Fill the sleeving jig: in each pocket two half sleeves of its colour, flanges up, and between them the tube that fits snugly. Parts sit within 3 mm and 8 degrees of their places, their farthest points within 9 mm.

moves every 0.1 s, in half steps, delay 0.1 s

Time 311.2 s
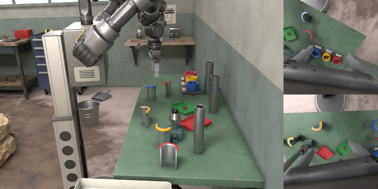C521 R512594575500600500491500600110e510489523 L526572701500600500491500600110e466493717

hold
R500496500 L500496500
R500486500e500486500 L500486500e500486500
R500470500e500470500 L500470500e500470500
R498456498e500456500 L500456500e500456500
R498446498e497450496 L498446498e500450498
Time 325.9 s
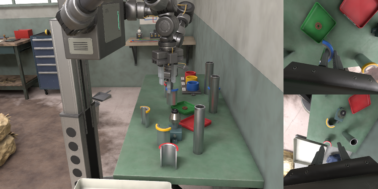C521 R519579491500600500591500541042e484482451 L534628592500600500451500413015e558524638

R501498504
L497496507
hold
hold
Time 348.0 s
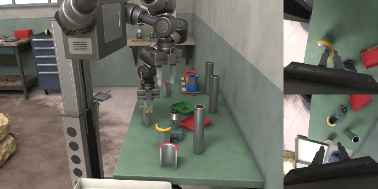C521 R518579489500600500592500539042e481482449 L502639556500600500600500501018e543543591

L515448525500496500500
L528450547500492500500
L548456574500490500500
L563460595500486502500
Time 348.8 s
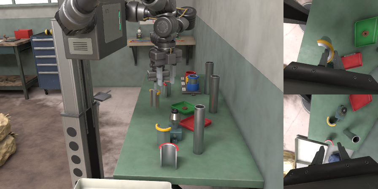C521 R518579489500600500592500539042e481482449 L518623580500600500599500514018e558529618

L575466617502482500500e517458662
Re500502498 L575466617500480500500e501462665
L575470617500480500500e485464666
L576472619500478500500e471466659
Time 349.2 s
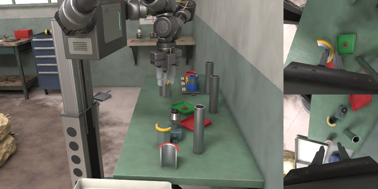C521 R518579489500600500592500539042e481482449 L532616603500600500597500526018e561521649

L576476619502476500500e460470651
Re500502500 L576476619502472500500e448478643
L575474617500470500500e441476631
L576468619500470500500
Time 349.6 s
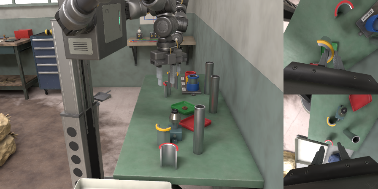C521 R518579490500600500592500539042e481483449 L547612626500600500591500541018e554516679

L571464618500472500500
L571460618502474500500
L569458616502476500500
L569460618502476500500
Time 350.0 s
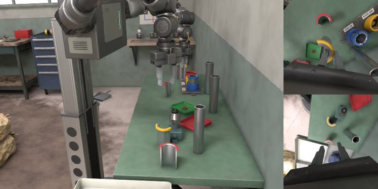C521 R518579490500600500592500539042e482482448 L561606649499600500581501558018e541512701

L565470619500476498500
L565480626500476498500e463496536
L559496627500476500500e474500524
L554514626502476500500e486510513
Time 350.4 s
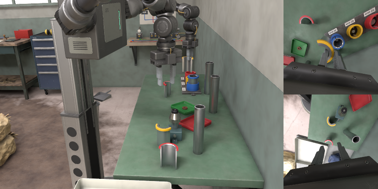C521 R518579489500600500592500539042e482482448 L574601673500600499571501571018e532511711

L546534623502478500500e493518507
L540550616502478500500e502522502
L529558602502482500500e511522492
L522558585502484500500e514530487
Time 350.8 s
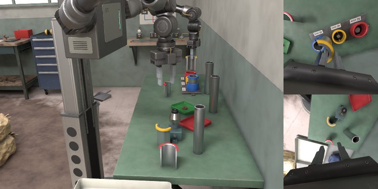C521 R518579490500600500592500539042e482482448 L584607698500600499559501581018e530514713

L515550564502488500500e514534487
L509540543502492500500e510534490
L505528524e511522492
L502514508500498500500
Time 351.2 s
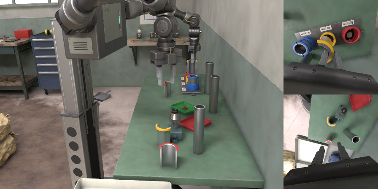C521 R518579490500600500592500539042e481482449 L587617712500600500552500586018e532520711

L500502500
hold
hold
hold
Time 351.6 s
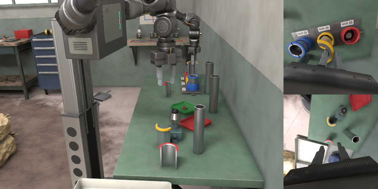C521 R518579490500600500592500539042e481483449 L587620713500600500551500586018e533522710

hold
hold
L497496496
L497494496
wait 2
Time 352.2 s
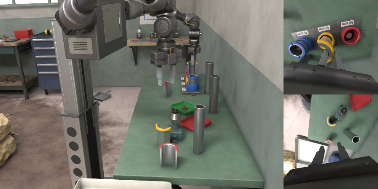C521 R518579490500600500592500539042e481483449 L587620713500600500551500586018e533522710

hold
L498502500500502500500
L498510500500504500500
L498516502
L499518504500502502500
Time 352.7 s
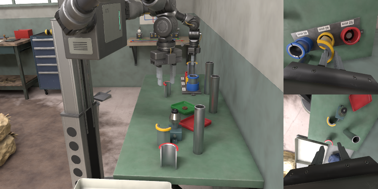C521 R518579490500600500592500539042e481483449 L587621713500600500552500585018e533522710

L501518506
L499518504
L498522502
L498528500
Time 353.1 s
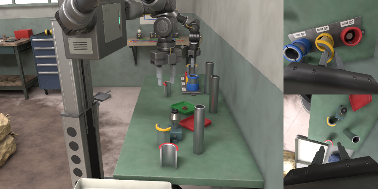C521 R518579490500600500592500539042e481483449 L588626714500600500553500585018e534525708

L498534498
L497536496
L497532495
L499522496
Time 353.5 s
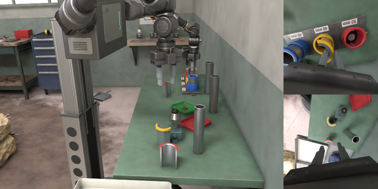C521 R518579490500600500592500539042e481483449 L587633714500600500553500585018e536529706

L499510496
L497506496
hold
L500506498
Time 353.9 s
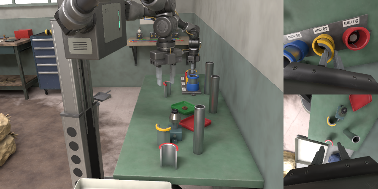C521 R518579489500600500592500539042e481483449 L587636714500600500553500585018e537531705

hold
hold
L498508498500500500512
hold
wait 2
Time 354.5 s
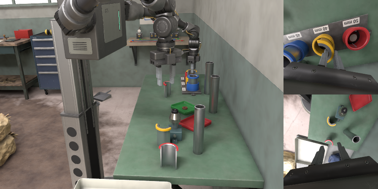C521 R518579489500600500592500539042e481483449 L587636714500600500553500585021e536531705

L500498500500500500510
L500488500
L500476500
L500460498
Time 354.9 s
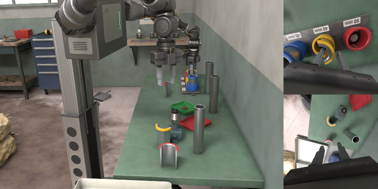C521 R518579489500600500592500539042e481483449 L587636714499600500553500585040e536532705

L499450494500502500500
L497452474500510500500
L494460452500518500503e492468512
L490468420500530500500e497466505
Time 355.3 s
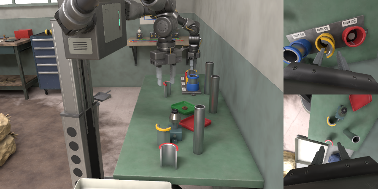C521 R518579489500600500592500539042e481483449 L587628712500600500555500584040e534526708

L487468398500538500500
L483470379500544500500
L483470369500548500500
L479472368500548500500
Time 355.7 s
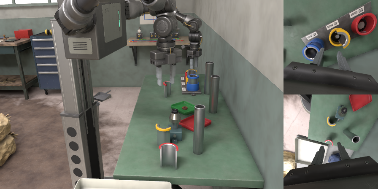C521 R518579489500600500592500539042e482482449 L585622694500600500573500568043e534521709

L476472366498550500500
L471470367498548502500e536478458
L467466370498548502500
L463462371500546502500
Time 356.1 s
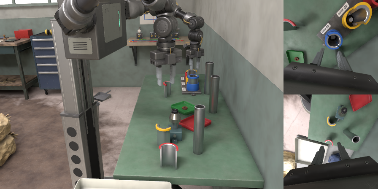C521 R518579489500600500592500539042e482483449 L581616668500600500591500541043e540518703

L465462370500546500500
L467462370500546500500e546472425
L469462372500546500500
L471464379500544502500
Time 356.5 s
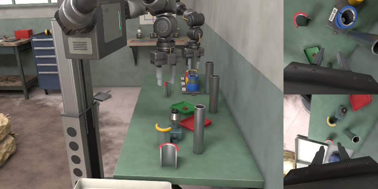C521 R518579489500600500592500539042e482482449 L574609642500600500599500510043e548513690

L473466387498540502500
L476470403498536500500
L480474420500530500500
L484482442500522500500
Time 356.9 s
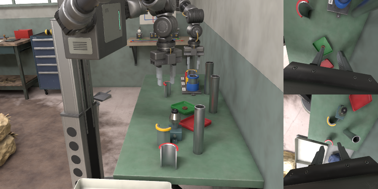C521 R518579489500600500592500539042e482482449 L569602620500600500598500483043e556509674

L487488458500516500500e510486457
L493492475
L497494486498504500500
L499498496
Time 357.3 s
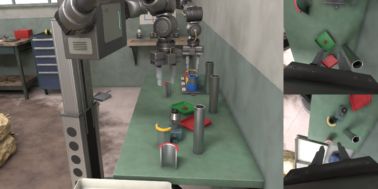C521 R518579489500600500592500539042e481483449 L567599611500600501596500471043e558506665

hold
hold
hold
hold
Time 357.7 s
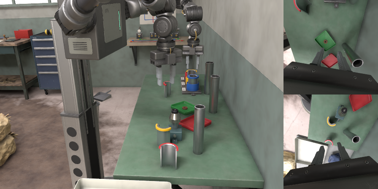C521 R518579489500600500592500539042e481483449 L567599610500600500596500470043e558506665

L500500502
hold
L500502502
hold
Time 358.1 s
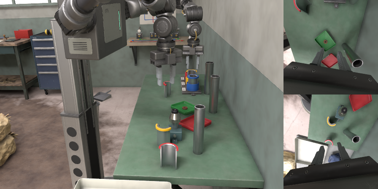C521 R518579489500600500592500539042e481483449 L567599611500600500596500470043e558506666

hold
hold
B500500498
B499500491
B498500480
